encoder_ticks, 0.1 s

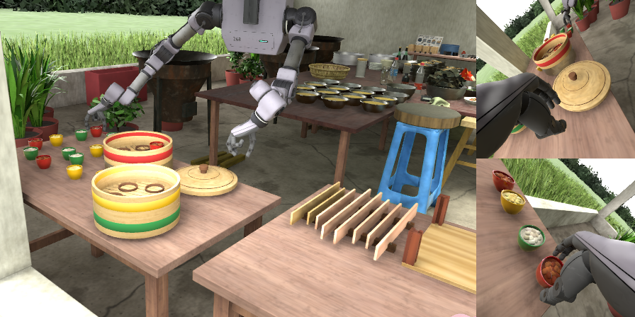R joints -32 52 60 14 -29 95, 155 -780 46, 0 0 -100, 18 -98 0, 71, tips 15 4 124, 24 89 125, 5 90 125, -11 40 66, -27 38 59. L joints 34 -5 72 34 -102 -78, 557 130 188, -2 0 -100, -1 100 0, 32, tips 15 -23 124, 23 -71 125, 5 -70 125, -11 -40 66, -27 -38 59. Torso joints 528. Base. Camera 1968 550 711, -90 -28 -35, -31 95 5
1679,2636,2736,2208,1713,3134,71,15,4,124,24,89,125,5,90,125,-11,40,66,-27,38,59,2436,1996,2865,2437,883,1162,32,15,-23,124,23,-71,125,5,-70,125,-11,-40,66,-27,-38,59,528,0,0,2048

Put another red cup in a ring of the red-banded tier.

1717,2612,2698,2196,1721,3107,51,15,15,124,23,79,125,5,79,125,-12,40,66,-27,38,59,2436,1996,2866,2438,883,1162,32,15,-24,124,23,-71,125,5,-71,125,-12,-40,65,-27,-37,59,528,0,0,2048
